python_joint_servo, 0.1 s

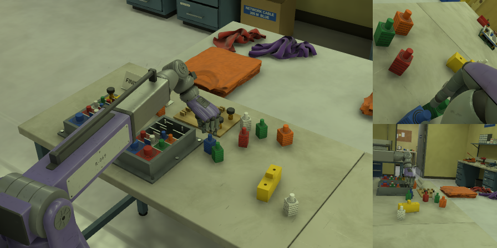R joints -32 90 186 -37 -90 91, 685 267 86, 0 -1 -100, 52 -85 1, 8, tips 15 28 122, 15 67 123, 6 36 86, -9 32 79, -18 32 71. Torso joints 652. Base. Camera -58 -935 1115, 39 72 -58, 87 -50 -3
arm.servo_j([-0.560, 1.562, 0.186, -0.651, -1.576, 1.584])
arm.gripper.move(0.008)
arm.move_thumb(0.015, 0.028, 0.122)
arm.move_index(0.015, 0.067, 0.123)
arm.move_middle(0.006, 0.036, 0.086)
arm.move_ring(-0.009, 0.032, 0.079)
arm.move_little(-0.018, 0.032, 0.071)
torso.move(0.652)
base.move(0.000, 0.000, 0.000)

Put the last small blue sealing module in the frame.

arm.servo_j([-0.556, 1.545, 0.186, -0.642, -1.557, 1.601])
arm.move_ring(-0.009, 0.031, 0.078)
